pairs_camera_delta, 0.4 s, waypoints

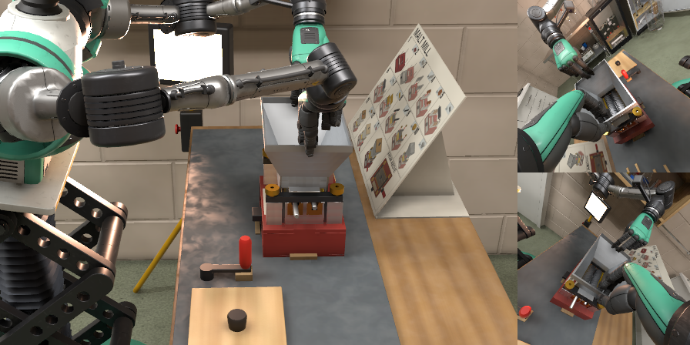R 85 -43 1348, -2 84 55, -3 -55 84, 0, tips 14 42 124, 24 54 126, 6 54 125, -10 43 56, -22 42 51. L 80 -143 1519, -2 87 49, -3 -49 87, 0, tips 16 -41 124, 26 -54 126, 6 -54 125, -10 -43 56, -22 -41 51. Base. Camera 858, 0 -87 -49

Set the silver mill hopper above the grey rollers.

R: position x=+0 y=+2 z=+0 rotation rx=-0.1 ry=+0.0 rz=-0.1 thumb thumb_x=+3 thumb_y=+22 thumb_z=-10 index index_x=-4 index_y=-16 index_z=-7 middle middle_x=+0 middle_y=-13 middle_z=-7 ring ring_x=+0 ring_y=+0 ring_z=+0 little little_x=+0 little_y=+0 little_z=+0 | L: position x=-1 y=+3 z=+2 rotation rx=+0.1 ry=+0.1 rz=+0.0 thumb thumb_x=+3 thumb_y=-25 thumb_z=-11 index index_x=-5 index_y=+12 index_z=-5 middle middle_x=-1 middle_y=+15 middle_z=-8 ring ring_x=+0 ring_y=+0 ring_z=+0 little little_x=+0 little_y=+0 little_z=+0 | base forward=+0 left=+0 turn_left=+0.0
